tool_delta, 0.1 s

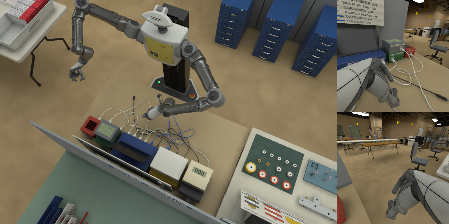R -746 1616 1032, 2 85 -53, -100 0 -5, 10, tips 17 32 122, 18 70 123, 7 47 80, -11 43 71. L -249 1744 823, -45 79 42, 69 0 73, 10, tips 17 -32 122, 18 -70 123, 7 -47 80, -11 -43 71. Base. Camera 1838, -5 90 43, 100 5 0

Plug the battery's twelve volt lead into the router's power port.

R500500500500500500499t500500500i500500500m500500500r500500499 L522501521490502513501t500500500i500501500m500500500r500500500 B500500500
